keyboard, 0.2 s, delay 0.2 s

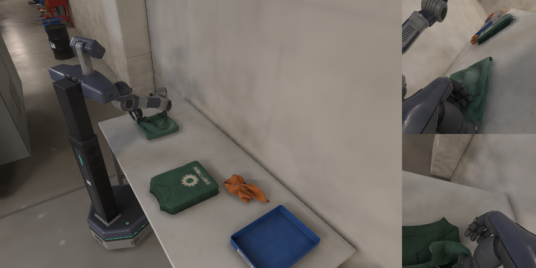R -315 1187 1967, -1 99 -17, 7 17 98, 34, tips 15 22 124, 21 72 125, 4 72 126, -13 72 121, -28 74 109. L -529 1184 1840, 30 93 -20, -77 37 52, 35, tips 15 -22 124, 21 -72 125, 4 -72 125, -13 -73 122, -27 -75 109. Base. Camera 1231, 0 59 81, 100 1 0

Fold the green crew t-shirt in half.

R> a5 r9 w6 i3 z13 thumb 0 -3 0 index 0 3 0 middle 0 2 0 ring 0 2 0 little 0 1 0 L> a5 r9 w6 i3 q2 j4 z14 thumb 0 3 0 index 0 -2 0 middle 0 -2 0 ring 0 -2 0 little 0 -3 0
